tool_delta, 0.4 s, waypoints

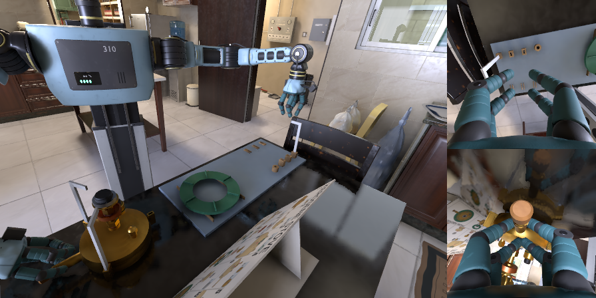R -350 484 283, 69 63 36, -66 34 67, 14, tips 19 -16 130, 19 14 130, -19 5 130, -19 -5 130. L 293 283 806, 2 100 -4, -84 -1 -55, 22, tips 19 19 131, 19 -19 131, -19 -19 131, -19 19 131. Base. Camera 1302, 3 51 86, 100 -5 0

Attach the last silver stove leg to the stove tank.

R500500500500500500486t500513495i499478489m500479488r500522488 L482409534502501480501t500500500i500500500m500500500r500500500 B500500500
